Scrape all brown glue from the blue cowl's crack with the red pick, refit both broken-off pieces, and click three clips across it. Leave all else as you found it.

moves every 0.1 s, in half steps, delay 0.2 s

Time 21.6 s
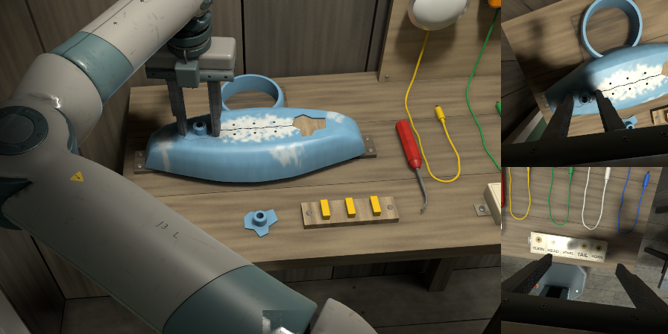C549 R630658395500600500600500507128e713602378 L473675421500600500600500492044e442605342

L520458475500494500500
L537462451500488500500
L556476424500480500500
L567492406500476500500
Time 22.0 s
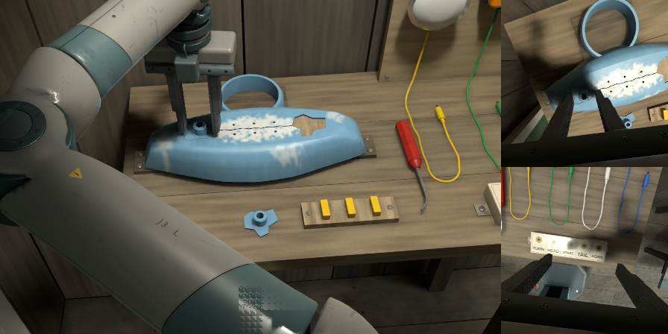C549 R630658395500600500600500507128e713602378 L475670420500600500600500493044e441602340

L573512396500474500500
L574532395498472501500e479508467
L572554400497472499500e484514476
L566570408497472499500e490520486
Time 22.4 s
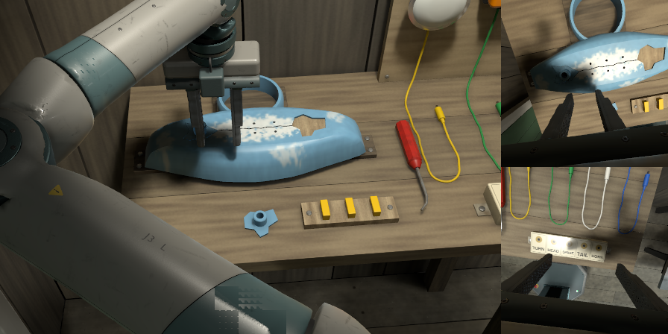C549 R630658395500600500600500507128e713602378 L485670405500600501600500506044e437602333

L557574420497476499500e491524492
L547568435499480498500
L530546455
L518524476499492498500
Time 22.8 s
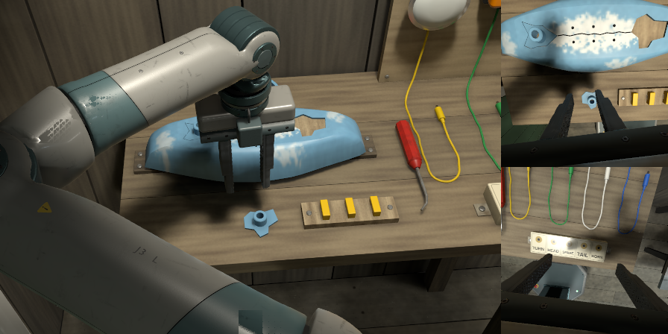C549 R630658395500600500600500507128e713602378 L495680391499600500598501521044e436606331

hold
hold
hold
hold
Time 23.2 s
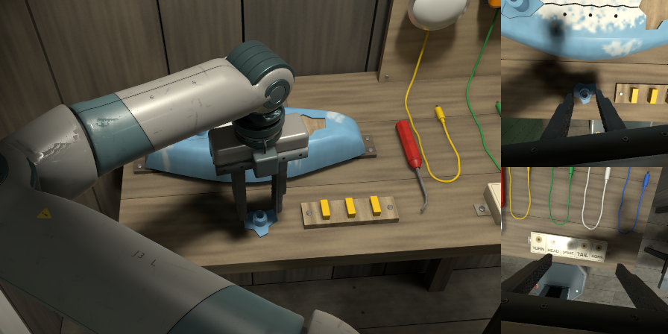C549 R630658395500600500600500507128e713602378 L498685387500600500597500525044e435607331

L502512499
L502526499
L501534497
L501530497
L501520497
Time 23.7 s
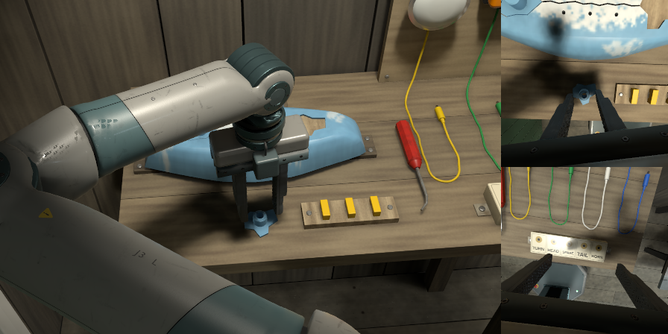C549 R630658395500600500600500507128e713602378 L498688388500600500597500525044e435608331

hold
hold
L501498497500502500460
L499498498500502500460
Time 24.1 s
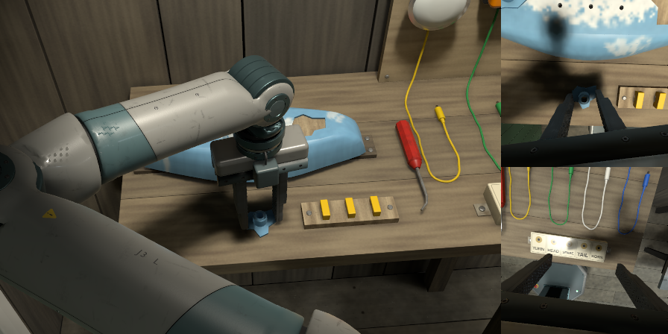C549 R630658395500600500600500507128e713602378 L498691388500600500597500525044e435610332

L499498498500500500476
hold
hold
hold
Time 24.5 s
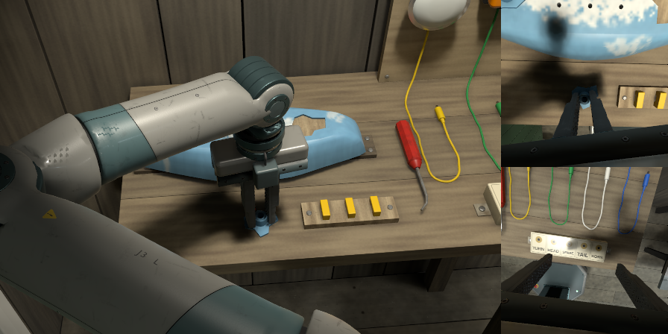C549 R630658395500600500600500507128e713602378 L498691387500600500597500525020e435610332

L507474510500506500500
L515448522500512500500
L522418537500518500500e525456534
L527404546500522500500
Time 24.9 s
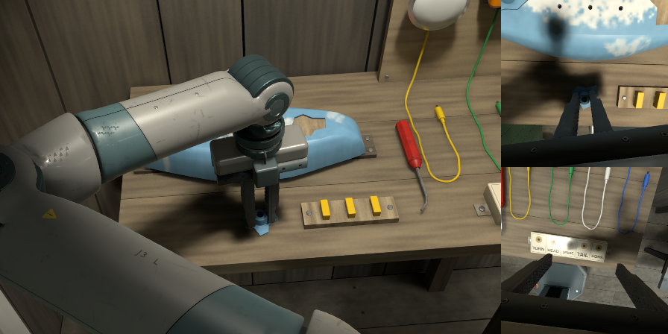C549 R630658395500600500600500507128e713602378 L499688389500600500597500523020e436608333

L535406558501526502500
L541422573501526502500
L550448587500526500500
L555472598502526499500
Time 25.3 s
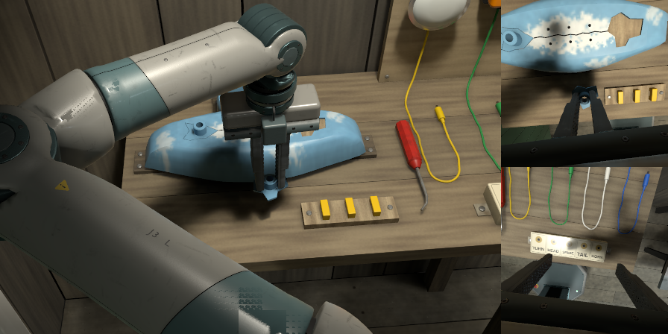C549 R630658395500600500600500507128e713602378 L503674398500600499600500510020e442601340

L559486603502526499500
L560490605502524499500e577490587
L555490596502522499500
L546492580503518501500
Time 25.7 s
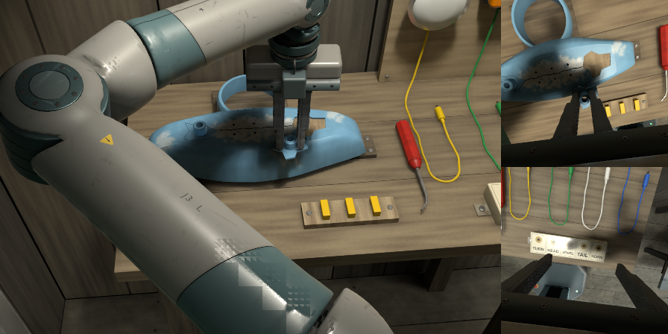C549 R630658395500600500600500507128e713602378 L513670416500600499600500494020e453598354

L531496551503512501500
L515496527
L504498507502502499500
L500498500
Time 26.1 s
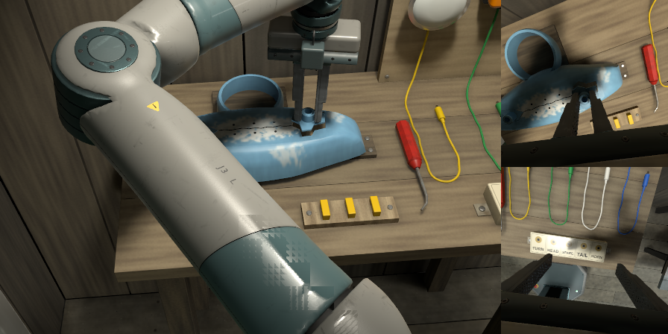C549 R631658395500600500600500507128e713602378 L518670425500600499599500487020e461598362

L499498498
hold
hold
hold
hold
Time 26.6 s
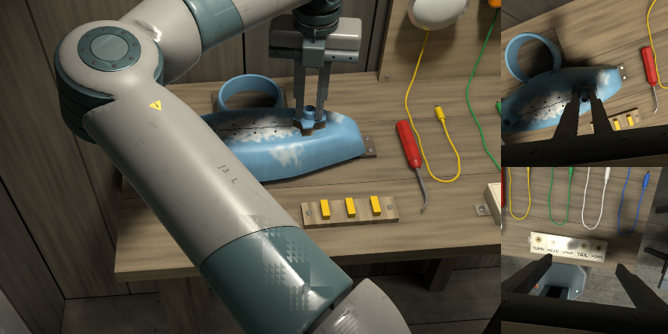C549 R631658395500600500600500507128e713602378 L518670425500600500599500487020e461598362

L499498496
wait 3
L499508498
L499518498
L499524498
L499522498
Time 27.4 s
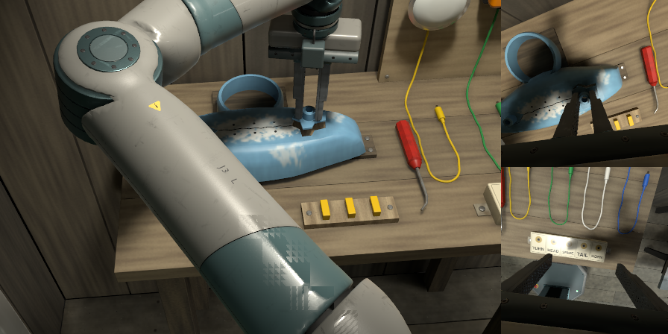C549 R631658395500600500600500507128e713602378 L518671425500600500599500487020e461598362

L501518497
L501512497
hold
hold
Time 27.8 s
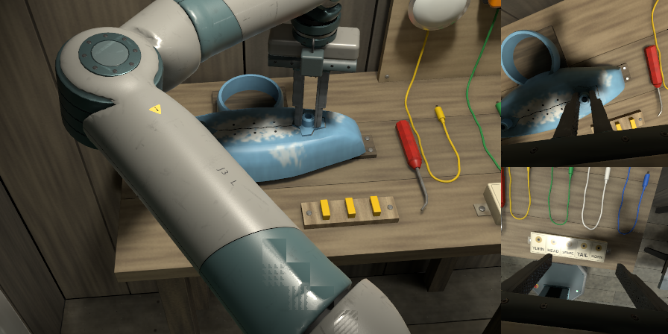C549 R631658395500600500600500507128e713602378 L518674425500600500599500487020e461600362

hold
L499502498500500500524
hold
hold
hold
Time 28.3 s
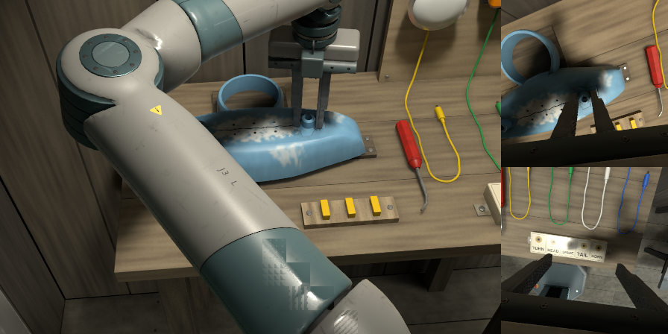C549 R631658395500600500600500507128e713602378 L518675425500600499599500487044e461600363

L501488497
L501474497
L505468482502498499496
L508478451500494500500e483484480
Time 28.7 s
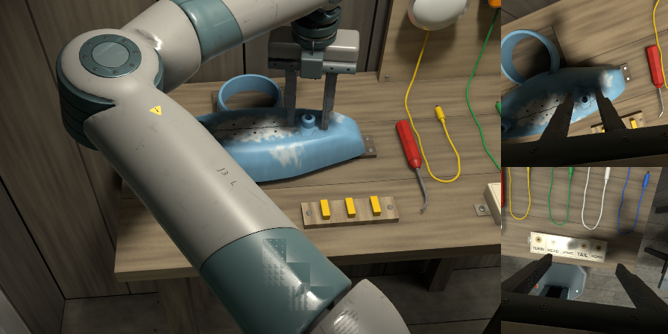C549 R631658395500600500600500507128e713602378 L518674425500600500599500487044e461600362

L511492415500488500496e471484467
L515506386500482500500
L518524375500480500495
L520544375500478500500
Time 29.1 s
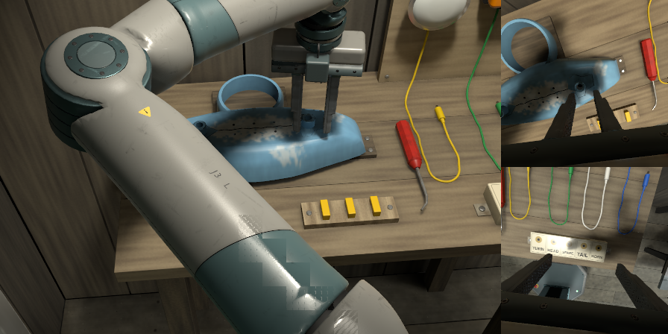C549 R631658395500600500600500507128e713602378 L520672415500600500600500492036e456597358

L516560384497480499497
L514564397497482499500
L511550421497486499500
L508530451
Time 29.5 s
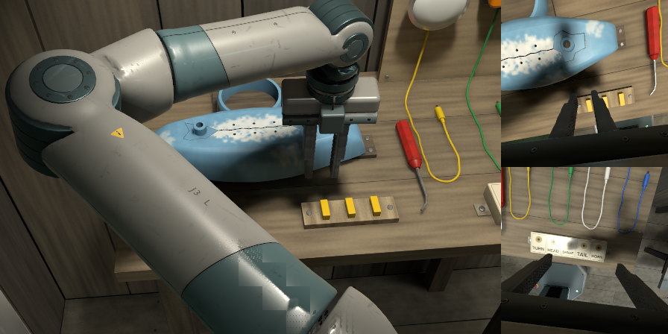C549 R631658395500600500600500507128e713602378 L522680396500600500600500504028e450601352

hold
hold
hold
hold
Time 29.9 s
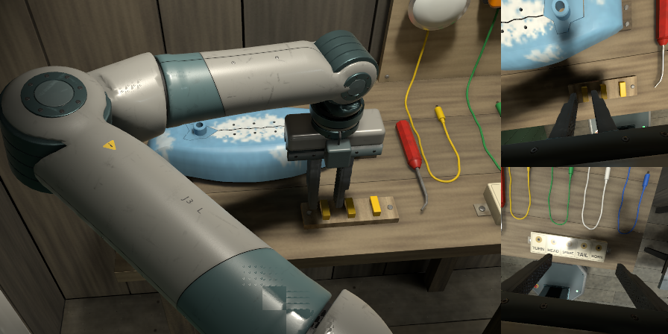C549 R631658395500600500600500507128e713602378 L523684390500600500600500507028e449603351

L501510497e504502505
L502522499e504506507
L502528499
L502524499
L499514498
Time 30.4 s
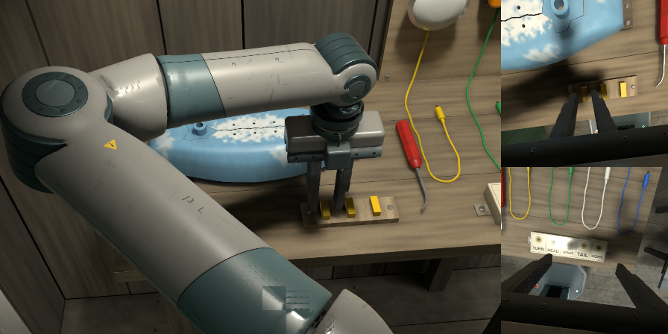C549 R631658395500600500600500507128e713602378 L523687390500600500600500507028e449603352

L499506498
hold
L501500497500500500472
hold
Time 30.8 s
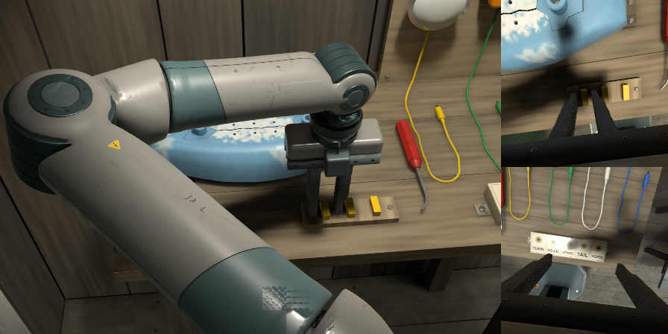C549 R631658395500600500600500507128e713602378 L523689390500600500600500507028e449604352

hold
hold
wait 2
L499484498
L498468501
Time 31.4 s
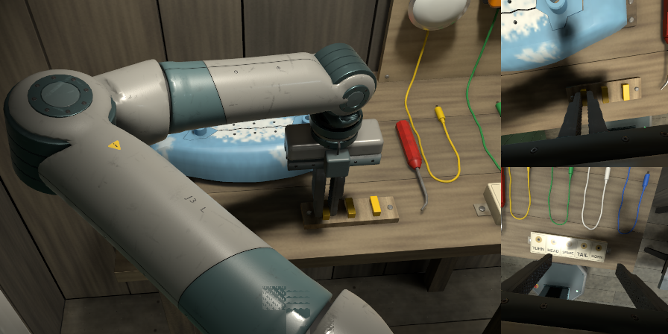C549 R631658395500600500600500507128e713602378 L523689390500600500600500507011e449604352

L483452514
L467446529
L447440546
L436436556
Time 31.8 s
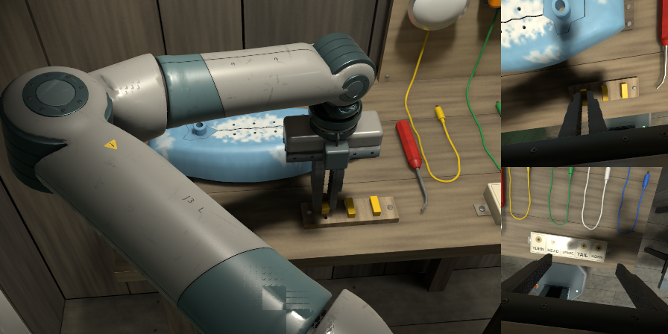C549 R631658395500600500600500507128e713602378 L521683392500600500600500507011e448602350

L426436565
L421442568e493482485
L416454572
L413464577
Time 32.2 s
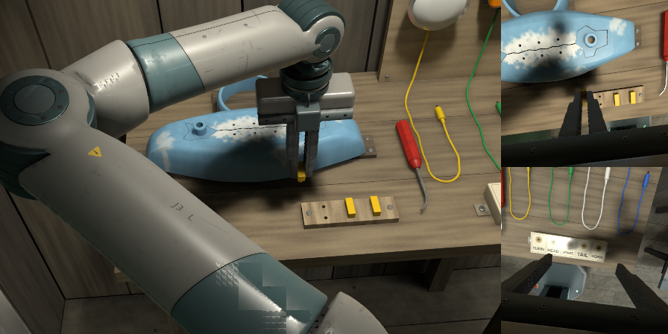C549 R631658395500600500600500507128e713602378 L509672403501600499600499507011e446600346

L411482578
L411494578
L419504569
L432508559
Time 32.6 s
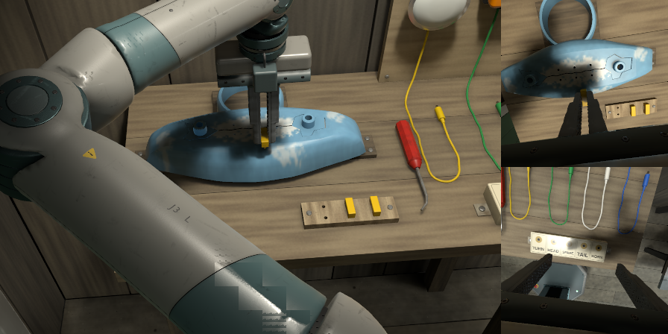C549 R631658395500600500600500507128e713602378 L496669415501600499600499507011e446600346

L457506536
L479502519
hold
hold
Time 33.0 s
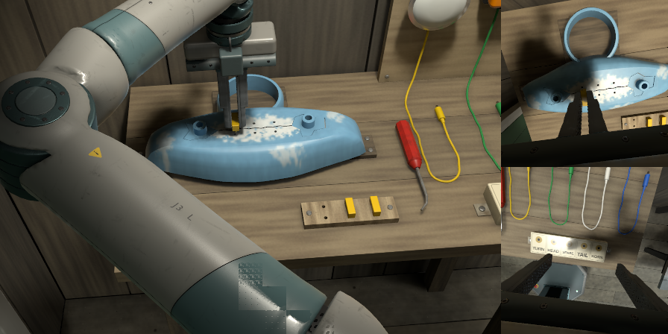C549 R630658395500600500600500507128e713602378 L487671422501600499600500507011e447601348

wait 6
L504504499
L503512497
L503518497e504502505
L501522497
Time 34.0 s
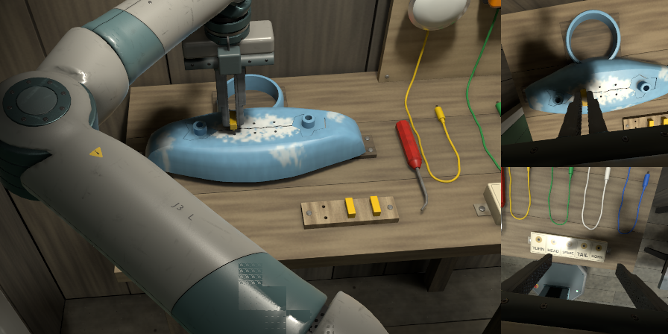C549 R630658395500600500600500507128e713602378 L487671423500600500600500507011e447602348

L501528497
L501534497
L501530497
L501528497500500500500
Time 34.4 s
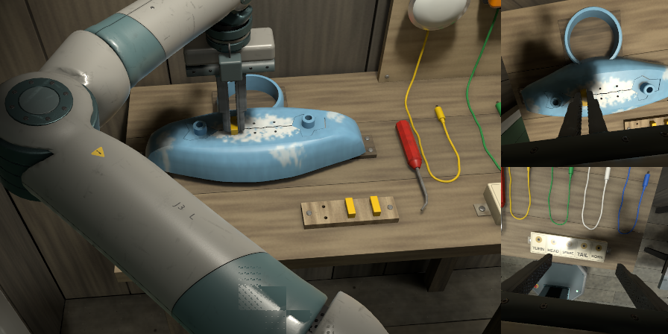C549 R631658395500600500600500507128e713602378 L487674423500600500600500507011e447602348

L501512497
L501496497
L501492497
hold
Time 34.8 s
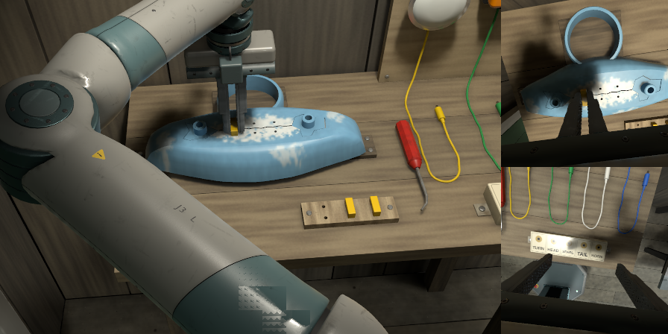C549 R631658395500600500600500508128e713602378 L487674422500600500600500508011e447602348

hold
L502492499
hold
hold
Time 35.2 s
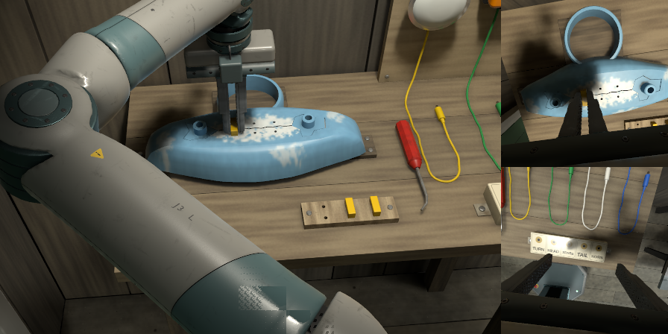C549 R630658395500600500600500507128e713602378 L487674422500600500600500507011e446602348

L502492499500500500517
hold
hold
hold
L501492497
